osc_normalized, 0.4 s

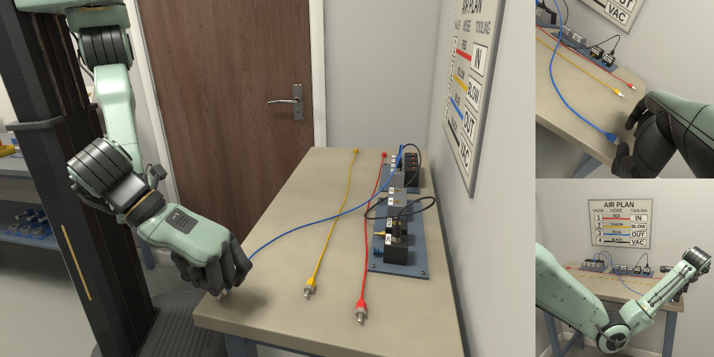R 422 -486 30, 7 7 -100, 96 -27 4, 14, tips 22 33 128, 23 80 131, 8 52 89, -13 48 80. Camera 574 -934 411, -10 91 -39, 99 7 -9

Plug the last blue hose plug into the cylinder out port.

[0.041, 0.079, -0.143, 0.019, 0.055, -0.001, 0.74, 0.000, 0.000, 0.000, 0.000, 0.000, 0.000, 0.000, 0.000, 0.000, 0.000, 0.000, 0.000]
